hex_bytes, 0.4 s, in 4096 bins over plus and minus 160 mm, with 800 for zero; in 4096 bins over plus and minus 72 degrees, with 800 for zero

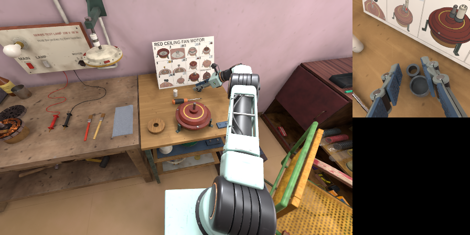R 146 634 782, -68 65 33, 44 1 90, 37. Base. Camera 669, 0 78 62, 100 0 0

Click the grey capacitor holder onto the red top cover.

7DA80885E800800800BB6800800800
